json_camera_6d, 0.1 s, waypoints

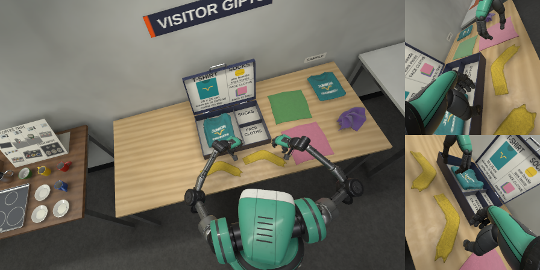R 459 82 1390, 16 46 88, -69 -59 43, 42, tips 15 18 124, 21 75 125, 4 75 125, -12 76 122, -28 78 109. L 207 90 1429, 17 45 88, -72 66 -20, 42, tips 15 -18 124, 21 -76 125, 4 -75 125, -13 -76 121, -28 -78 109. Base. Camera 2270, -16 -46 -87
{"right": {"position": [0.459, 0.082, 1.390], "rotation": [-0.708, 0.671, -0.219, -0.688, -0.585, 0.430], "gripper": 0.042, "thumb": [0.015, 0.018, 0.124], "index": [0.021, 0.075, 0.125], "middle": [0.004, 0.075, 0.125], "ring": [-0.012, 0.076, 0.122], "little": [-0.028, 0.078, 0.109]}, "left": {"position": [0.207, 0.090, 1.429], "rotation": [0.672, 0.599, -0.437, -0.721, 0.663, -0.200], "gripper": 0.042, "thumb": [0.015, -0.018, 0.124], "index": [0.021, -0.076, 0.125], "middle": [0.004, -0.075, 0.125], "ring": [-0.013, -0.076, 0.121], "little": [-0.028, -0.078, 0.109]}, "base": [0.000, 0.000, 0.000]}

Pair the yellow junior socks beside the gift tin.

{"right": {"position": [0.466, 0.093, 1.401], "rotation": [-0.659, 0.710, -0.249, -0.735, -0.537, 0.413], "gripper": 0.042, "thumb": [0.015, 0.018, 0.124], "index": [0.021, 0.075, 0.125], "middle": [0.004, 0.075, 0.125], "ring": [-0.012, 0.076, 0.122], "little": [-0.028, 0.078, 0.109]}, "left": {"position": [0.218, 0.102, 1.439], "rotation": [0.592, 0.664, -0.457, -0.787, 0.597, -0.153], "gripper": 0.041, "thumb": [0.014, -0.018, 0.124], "index": [0.021, -0.076, 0.125], "middle": [0.004, -0.076, 0.125], "ring": [-0.013, -0.076, 0.121], "little": [-0.028, -0.078, 0.109]}, "base": [-0.001, 0.000, 0.000]}
